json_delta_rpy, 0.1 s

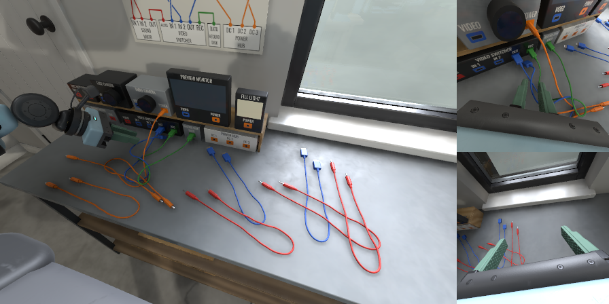R 505 -343 264, 69 11 -71, 15 -99 -1, 110. L 544 421 69, 55 -46 -69, -65 -76 -1, 22. Base. Head 17 46. Camera 230 24 434, 67 21 -72, 29 -96 0

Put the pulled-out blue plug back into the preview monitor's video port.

{"left": {"position": {"x": 1.1, "y": -1.0, "z": -3.3}, "rotation": {"roll": 0.2, "pitch": 0.2, "yaw": 0.0}}}
